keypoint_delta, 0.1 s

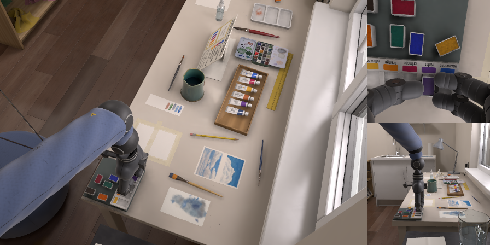R -122 1048 422, 0 100 1, 32 -1 95, 12, tips 0 -18 159, 15 16 161, -15 16 161. Base. Camera 1823, 3 85 52, 100 -4 0

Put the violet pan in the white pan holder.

R500500500498500496501499504t500497500i500502500m500502500 B500500500
